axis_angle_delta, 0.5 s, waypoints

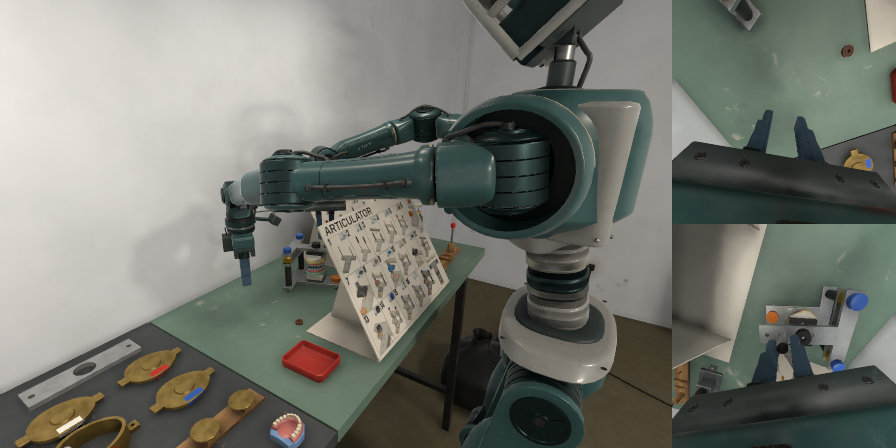R 537 -48 156, 0 -1 -100, 80 59 -1, 19. L 613 180 100, -1 0 -100, -79 61 1, 32. Base. Camera -37 729 510, 54 -78 -32, -82 -57 -1

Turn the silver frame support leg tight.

right position: 0.0 0.0 0.0; rotation: 0.00 -0.01 -1.00 27.8; gripper: 0.0
left position: 0.0 0.0 0.0
base: 0.0 0.0 0.0
